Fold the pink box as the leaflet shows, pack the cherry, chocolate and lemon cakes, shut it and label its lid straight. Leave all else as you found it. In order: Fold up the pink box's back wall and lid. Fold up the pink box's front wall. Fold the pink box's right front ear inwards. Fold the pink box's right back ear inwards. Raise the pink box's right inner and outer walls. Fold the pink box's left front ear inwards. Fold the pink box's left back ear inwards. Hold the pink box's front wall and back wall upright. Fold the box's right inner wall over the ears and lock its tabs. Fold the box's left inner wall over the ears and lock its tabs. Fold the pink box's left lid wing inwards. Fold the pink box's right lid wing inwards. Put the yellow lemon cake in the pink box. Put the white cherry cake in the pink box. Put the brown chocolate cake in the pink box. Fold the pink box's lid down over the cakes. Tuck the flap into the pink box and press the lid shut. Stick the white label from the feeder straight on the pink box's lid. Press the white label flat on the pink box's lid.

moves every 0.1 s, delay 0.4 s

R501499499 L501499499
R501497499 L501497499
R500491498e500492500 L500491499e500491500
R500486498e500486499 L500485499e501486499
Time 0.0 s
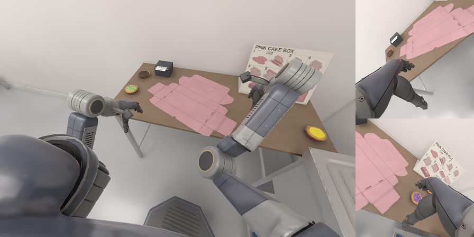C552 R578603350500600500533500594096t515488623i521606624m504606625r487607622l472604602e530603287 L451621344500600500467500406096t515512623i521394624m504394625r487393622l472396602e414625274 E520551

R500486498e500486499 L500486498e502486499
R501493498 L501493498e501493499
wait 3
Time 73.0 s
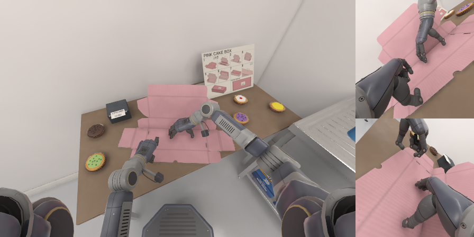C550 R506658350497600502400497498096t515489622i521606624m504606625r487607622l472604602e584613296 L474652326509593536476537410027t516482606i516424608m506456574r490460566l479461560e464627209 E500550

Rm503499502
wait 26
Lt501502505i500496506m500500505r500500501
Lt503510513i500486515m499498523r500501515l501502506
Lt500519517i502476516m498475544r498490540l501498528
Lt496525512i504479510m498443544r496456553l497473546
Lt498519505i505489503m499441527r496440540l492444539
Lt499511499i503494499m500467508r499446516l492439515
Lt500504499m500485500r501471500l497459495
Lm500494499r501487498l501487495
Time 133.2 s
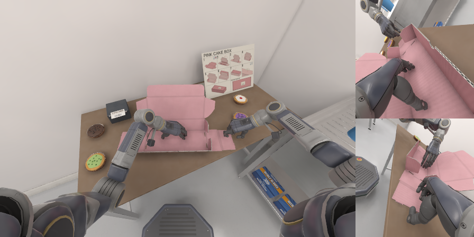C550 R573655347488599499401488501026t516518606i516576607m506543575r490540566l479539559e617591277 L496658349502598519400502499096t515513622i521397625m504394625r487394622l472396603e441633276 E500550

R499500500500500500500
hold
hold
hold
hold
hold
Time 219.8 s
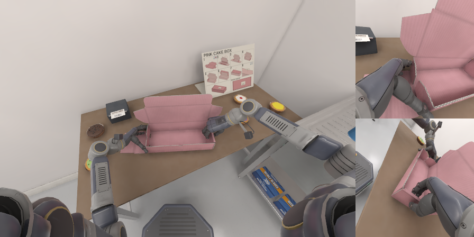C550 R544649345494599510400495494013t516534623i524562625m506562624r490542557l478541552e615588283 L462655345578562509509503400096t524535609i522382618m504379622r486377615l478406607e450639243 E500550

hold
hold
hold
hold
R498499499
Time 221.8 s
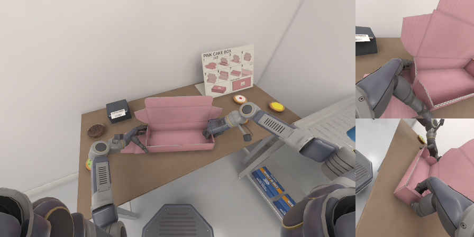C550 R544653347494599511400494494003t515538621i522556622m506556620r490543556l479542551e615590284 L462655346578562509510503400096t524535610i522381618m504379622r486377615l477404606e450639245 E500550

hold
R497518499t504524489i499492497m499493498
Rt503519493i500495499m499496500
Rt502515495i500497500m499497501
Rt502513496i500498500m500498501
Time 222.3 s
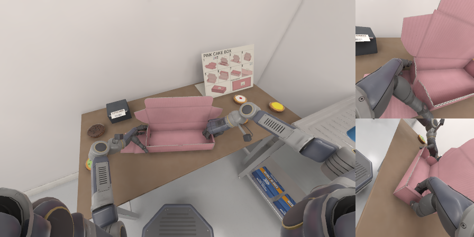C550 R544653347494599511400494494003t515538621i522556622m506556620r490543556l479542551e615590284 L462655346578562509510503400096t524535610i522382618m504379622r486377615l477405606e450639245 E500550

R497516499t502511497i500499500m500500501
Rt501508498i500501500m500501500
R498516499t501507498m500502500
Rt501507498i500502500
Rt501508498
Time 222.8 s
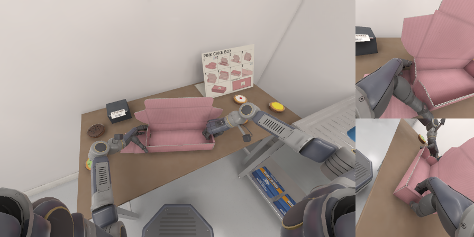C550 R544653346494599512400495494005t515536622i523556623m506556622r490543555l478542551e615590283 L462655346578562509510503400096t524535610i522382619m504379622r486377615l477405607e450639245 E500550

Rt501512497i500499500m500499500
R499514499t501514496i500498500m500498500r500500502l500499500
R500509499t500501501i501509503m500509503r500498503l500499501
R501502499t499474504i501528505m501532505r500498506l501497504
R501495500t500455501i501543502m501541504r500497510l500499506
R501487500t500458498i500539497m500538499r500499508l501498507
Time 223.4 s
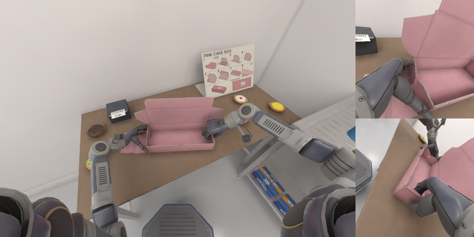C550 R544653347494599513400495493008t515534623i523557623m506558623r490543554l478542551e615591283 L462655346578562509510503400096t524535610i522382619m504379622r486377615l477405607e450639245 E500550

R500478499t501475496i500523496e504486502
R500472499500500500500r500500502e506482501
R500467499504500500500t500497499r500500502l500500501e508483496
R499466498507500500500r500500502l500500501
R500479498
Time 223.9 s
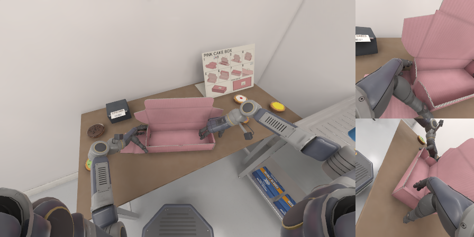C551 R544649346494599510400495493093t515493624i524601626m506601627r490540563l478539557e615589283 L462655345578562509510503401096t524535610i522383619m504379622r486377615l478406607e450639243 E500550

R500493499
hold
hold
hold
hold
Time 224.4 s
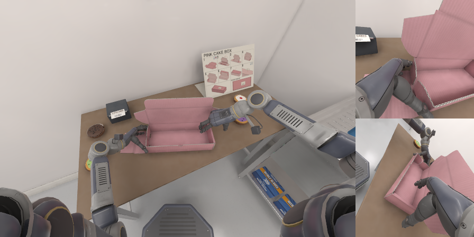C550 R544635345494598516400495493096t515488623i524606624m506606625r490540566l479539560e619581281 L462655345578562509510503401096t524535610i522383619m504379622r486377615l478405607e450639243 E500550

R500501500
hold
hold
hold
hold
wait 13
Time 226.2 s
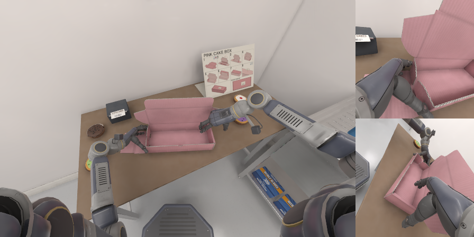C550 R544635345494599516400495493096t515488623i524606624m506606625r490540566l479539560e619581281 L462655345578562509510503401096t524535610i522383619m504379622r486377615l478405607e450639243 E500550

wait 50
R477497496499501498500
R454496494497501496500e485486531
R448506498495500496500e476491539
R452520503492500497500e469503539
R458531506491500499500e465512535
R464535508491500500500
R473533506493500500500
R483529503496500500500
